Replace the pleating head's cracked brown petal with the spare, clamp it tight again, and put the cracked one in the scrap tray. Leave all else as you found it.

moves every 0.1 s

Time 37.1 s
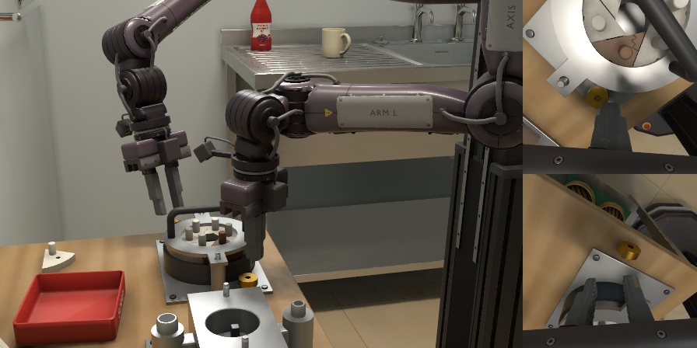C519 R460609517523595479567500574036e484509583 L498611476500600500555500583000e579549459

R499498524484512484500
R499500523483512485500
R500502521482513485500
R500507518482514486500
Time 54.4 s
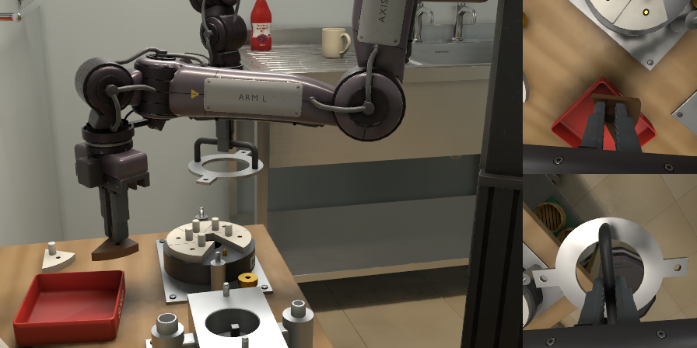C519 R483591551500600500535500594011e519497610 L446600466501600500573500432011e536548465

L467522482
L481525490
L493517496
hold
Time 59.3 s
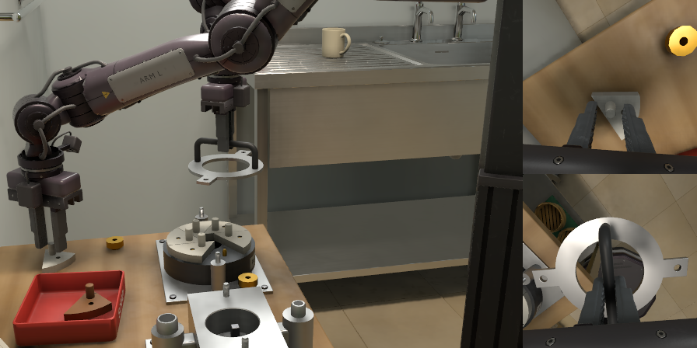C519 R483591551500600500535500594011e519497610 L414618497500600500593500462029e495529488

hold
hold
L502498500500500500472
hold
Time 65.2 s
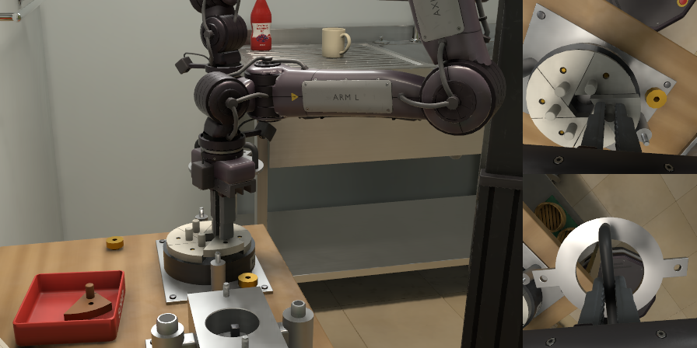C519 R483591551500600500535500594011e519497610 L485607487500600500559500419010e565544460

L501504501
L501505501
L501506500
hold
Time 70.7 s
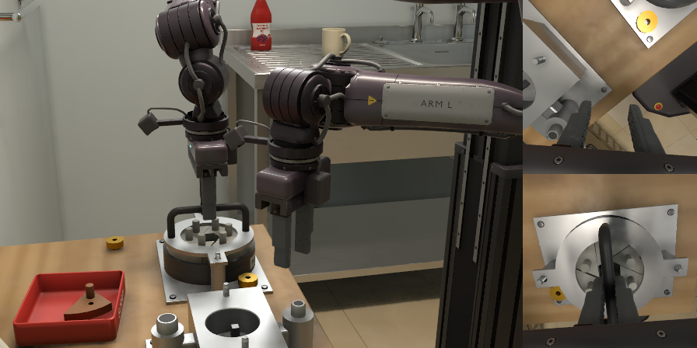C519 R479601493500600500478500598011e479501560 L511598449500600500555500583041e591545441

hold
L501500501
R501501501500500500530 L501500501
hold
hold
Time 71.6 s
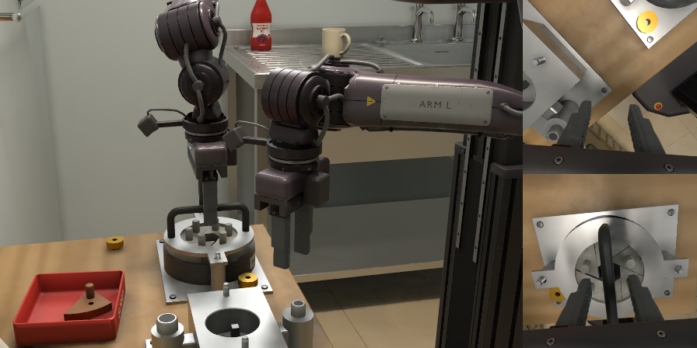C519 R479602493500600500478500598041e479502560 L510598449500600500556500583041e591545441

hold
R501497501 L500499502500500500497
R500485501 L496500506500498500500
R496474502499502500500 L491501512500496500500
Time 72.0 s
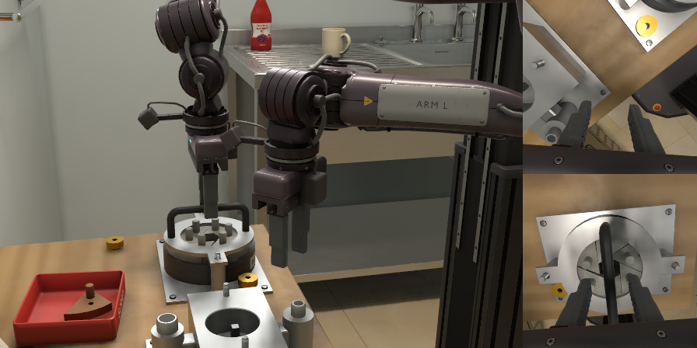C519 R479597493500600500478500598041e478500560 L509599451500600500554500584041e590545441

R479479510500510501500 L486502519500494500500
R462492518500518500500 L483502524500493500500
R453499521500522500500 L481503526500493501500
R452503521500523500500 L482503528500494501500
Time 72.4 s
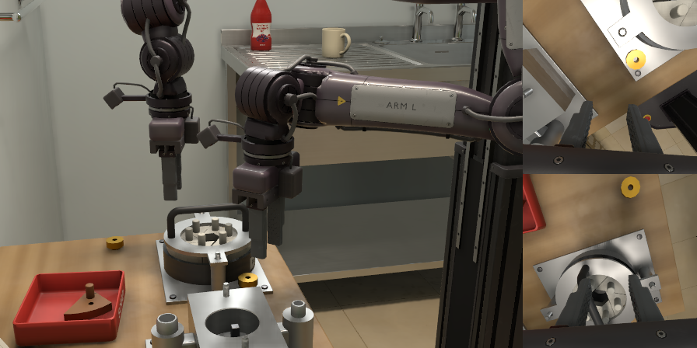C519 R462594500500600500505500600041e477497566 L501600461500600500545500589038e581547442

R454508520500523500500 L485504529500496500500
R457514519500524500500 L487506528500498500500
R462524516500524501500 L490512523
R468531514500522501500 L494517517
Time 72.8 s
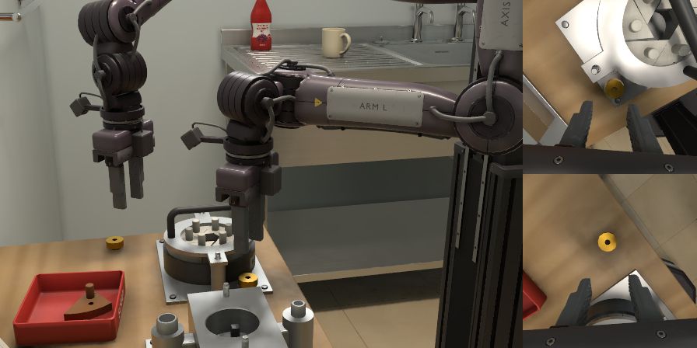C519 R443603508500600500541500591041e478500565 L495605472500600500543500591038e574548449

R476530511500518500500 L498517509
R484523507500513501500 L501513503
R493512503500507501500 L502507500
hold
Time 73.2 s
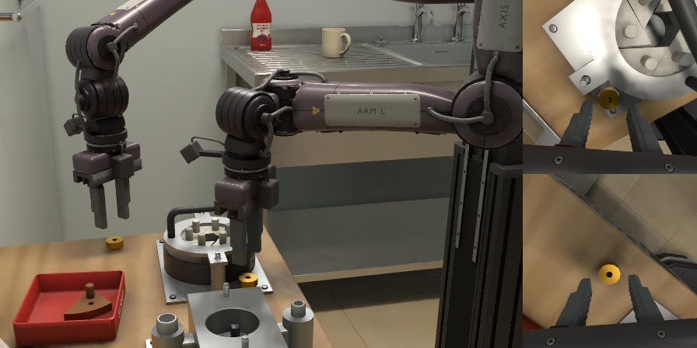C519 R436611510500600500556500583041e481505557 L495610474500600500543500590038e575549459

R502499500
hold
hold
Re503505498
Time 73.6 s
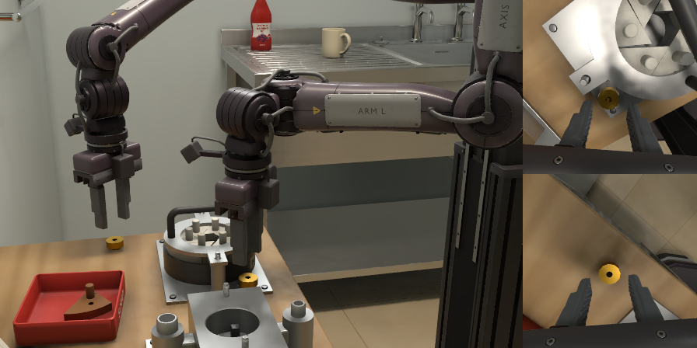C519 R437611510500600500555500583041e481505557 L495610474500600500543500590038e575549459

Re506512500
Re508515500
Re508515500
Re508514500
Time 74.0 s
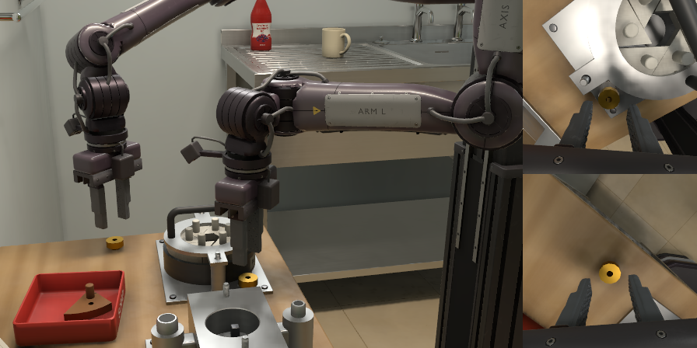C519 R437611510500600500555500583041e484511559 L495610473500600500543500590038e575549459

Re509514499
R501499500e510513499
Re510513499
Re511514499
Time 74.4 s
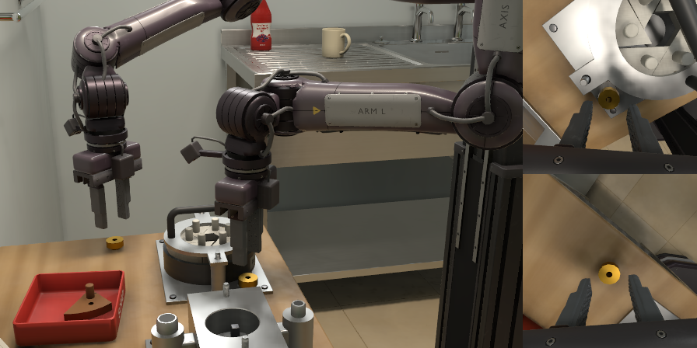C519 R437611510500600500555500583041e488518560 L495610473500600500543500590038e575549459

Re511514498
Re512514498
Re513514498
Re514514497
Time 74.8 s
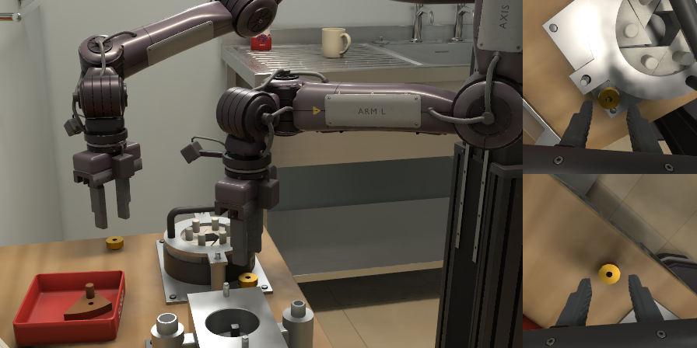C519 R437611510500600500555500583041e494525560 L495610473500600500543500590038e575549459

Re514514496
Re515514496
Re516513495
Re516512495
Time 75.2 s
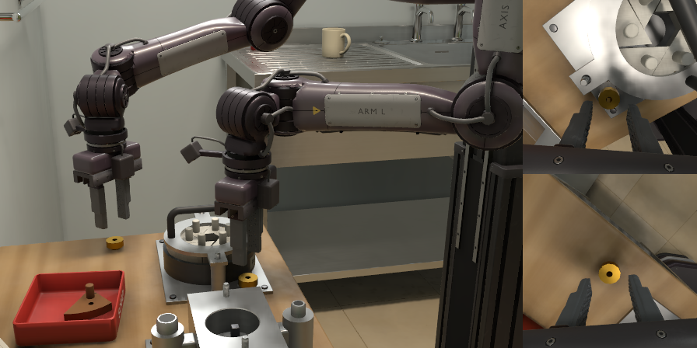C519 R437611510500600500555500583041e501531558 L495610473500600500543500590038e575549458

Re516511495
Re516510494
Re514508494
R501499500e512507494
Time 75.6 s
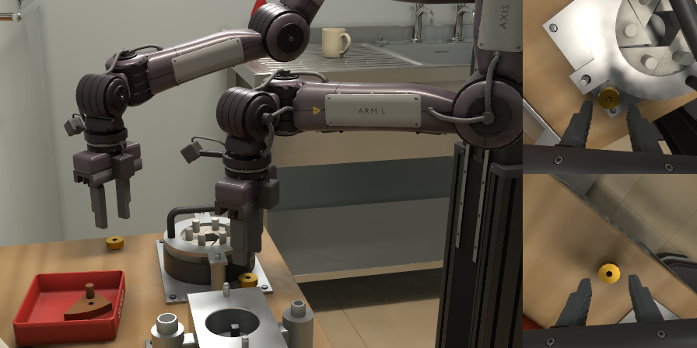C519 R437611510501600500555500583041e508536556 L495610473500600500543500590038e575549459

Re507504496
hold
hold
hold
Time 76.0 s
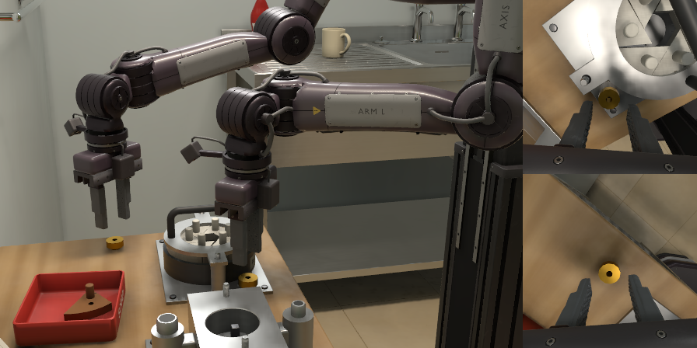C519 R437611510500600500555500583041e511538555 L495610473500600500543500590038e575549458

R501508500 L501509499
R502516500500500501500 L501517499
R501518500 L502518500
R501515500 L501516500
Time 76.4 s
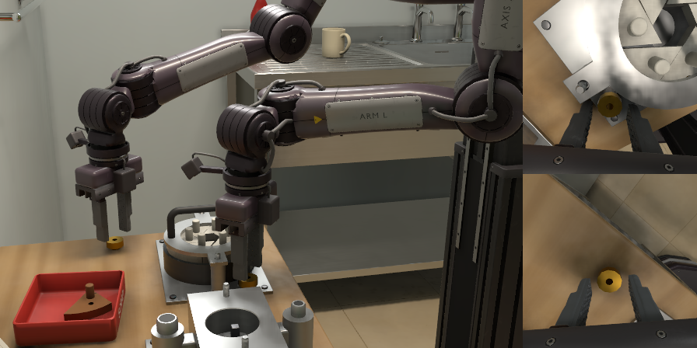C519 R437618510500600500555500583041e509537555 L495616473500600500543500590038e577548466

R501513500 L500514500
R501512500 L501512500e501498510
R501506499 L501507500
hold
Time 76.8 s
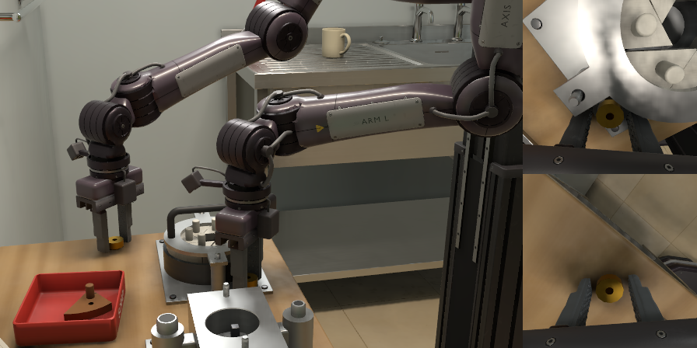C519 R437622510500600500555500583041e507535555 L495621473500600500543500590038e577547471

hold
R501499501500500500460 L501499500500500500462
R501499501
hold
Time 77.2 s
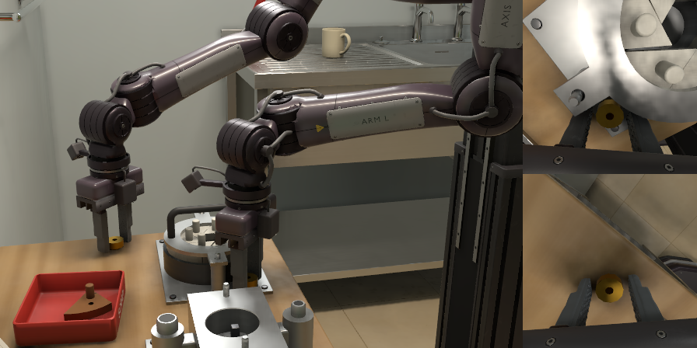C519 R437622510500600500555500583041e507535555 L495621473500600500543500590038e577547471

hold
hold
hold
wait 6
R501499499
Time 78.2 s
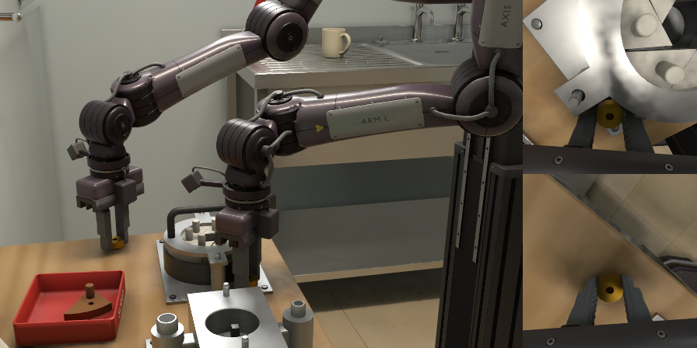C519 R437622510500600500555500583027e507535555 L495621473500600500543500590027e577547471

hold
hold
hold
R501483500 L501489500
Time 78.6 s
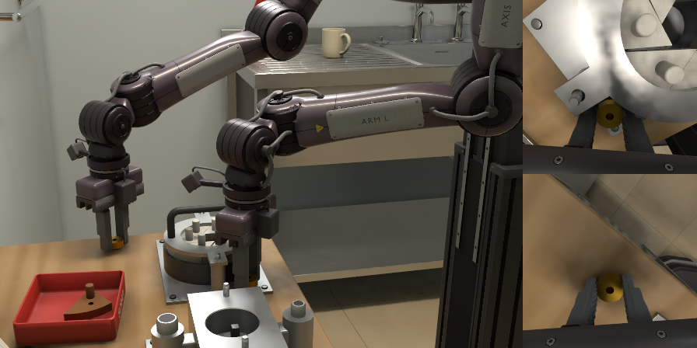C519 R437622510500600500555500583027e507535554 L495620473500600500543500590027e577547471

R502465499 L501478500
R505453500500497500500 L501469499
R511452501500490500500 L501465499500498500500
R525469504501473500500 L497468499500490500500
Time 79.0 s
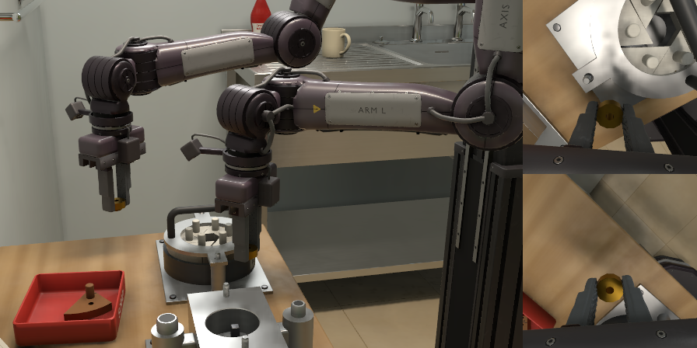C519 R440602510498600500545501589027e514539555 L495607473499600500540501592027e575549457

R541489505501456499500 L492474498501481500500e481498471
R548499506501448499500 L488485498501472500500e485498489
R549500507501447499500 L485494498500465500500e484499503
R549501507500447499500e536509497 L484499498500463500500e484499509
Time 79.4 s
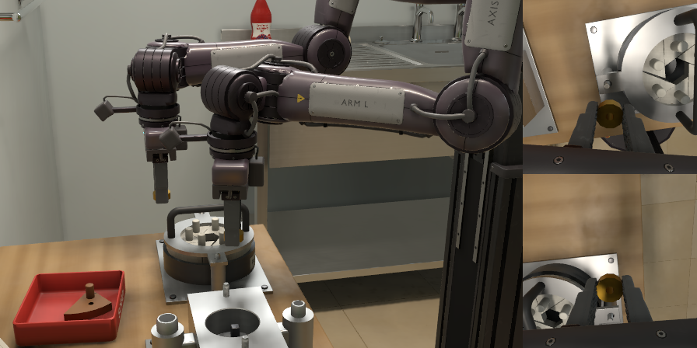C519 R460601513499600500470499595027e528545556 L489602472500600500495500600027e568548450

R547502505500449499500e540508499 L485500497500465500500e484499510
R537505504501460499500e531506505 L489503498500473500500e487499512
R525507502501473499500e516503509 L493506499500483500500
R512505502500486500500e505501506 L497504499500492500500
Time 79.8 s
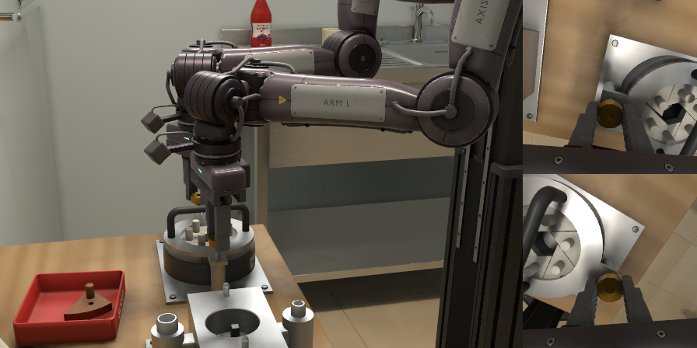C519 R474604515499600501425499567027e541548558 L484604471500600500461500592027e562547455

R504501500
hold
L501499500
R501500500 L501500500
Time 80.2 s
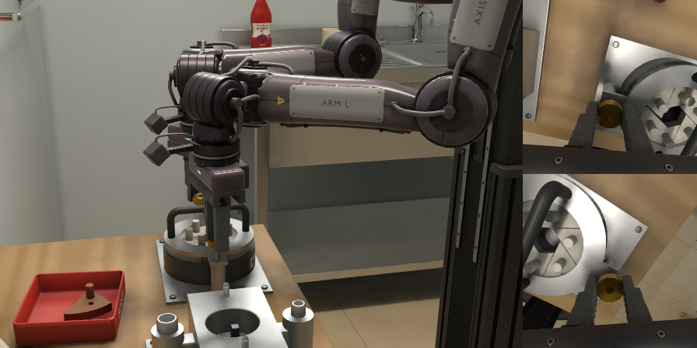C519 R474604514499600500425499566027e542548558 L484604471500600500461500592027e562548455

R501502500 L500502500
R500505500 L500504500
R500506500 L500506500
R501505500 L501506500
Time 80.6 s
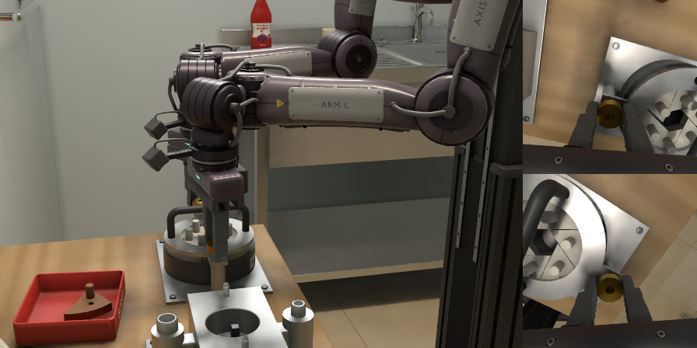C519 R474606514499600500425499566027e540548561 L484606471500600500461500592027e562548458

R501503500
R501501500 L501502501500499501500
hold
hold
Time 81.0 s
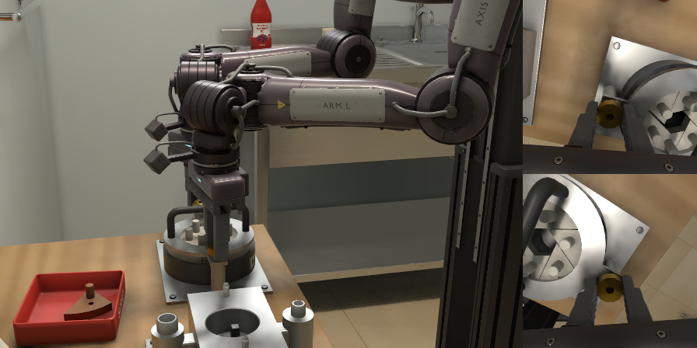C519 R474607515499600500425499566027e539548562 L484607471500600500460500592027e563548460

R501501500500525500500 L500500500500525500500
R501501500499550500500 L500500500500550500500
R501501500499558500500 L501500500500558500500
R501501500499559500500 L501500500500559500500
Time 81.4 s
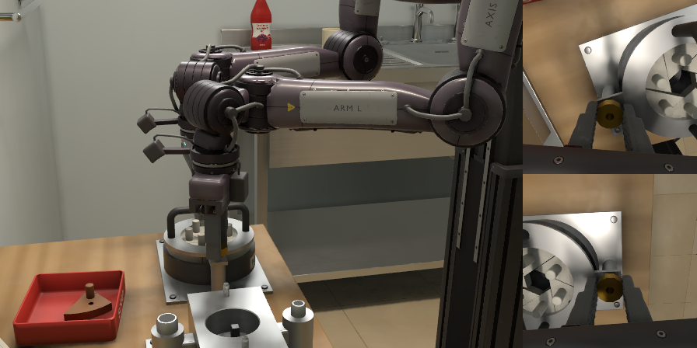C519 R474607515499600500485499599027e543548563 L484607471500600500529500596027e566548459

R501501500499559500500 L501500500500559500500
R501500500499560500500 L501500500500559501500
R501500500499560500500 L501499499500558501500
R501500500499559500500 L501499499499558500500
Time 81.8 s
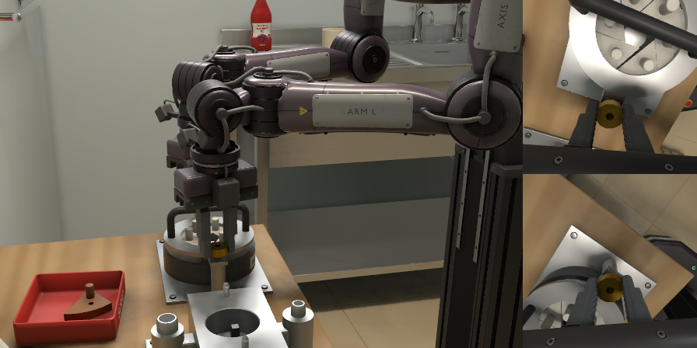C519 R474607515500600501568500573027e546549565 L484607471500600500593500537027e571549458

R501500500499559501500 L501499499499558500500
R501500500499559501500 L501499499500559500500
R501500499499558501500 L500499499500558500500
R501500499499558501500 L500499499500558501500
